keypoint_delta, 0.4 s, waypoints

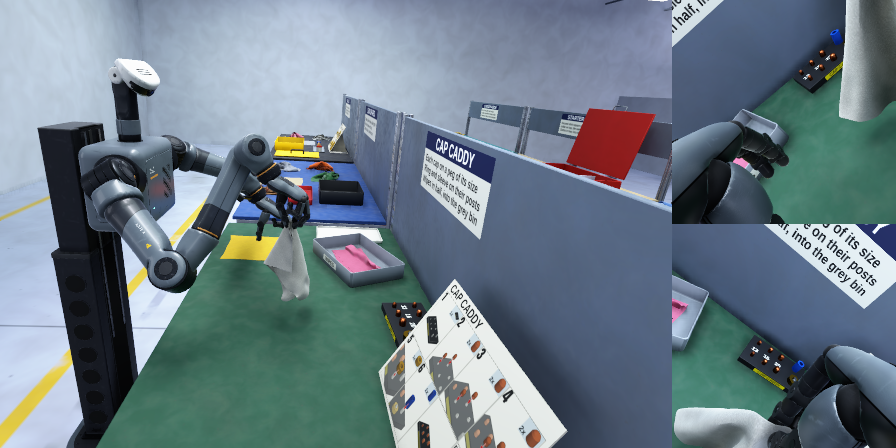R -96 359 1014, 0 100 1, 100 0 2, 0, tips 16 35 122, 24 48 124, 6 54 121, -14 43 57. L -170 484 1214, 0 100 0, -100 0 -3, 85, tips 17 4 124, 28 -98 125, 6 -98 125, -13 -40 67. Base. Camera 665, 2 33 94, 100 -6 0

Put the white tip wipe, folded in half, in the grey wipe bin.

R512478505496500500505500500t503514495i499489496m500500500r500499500 L500500500496500500505500501t500500500i500500500m500500500r500500500 B500500500
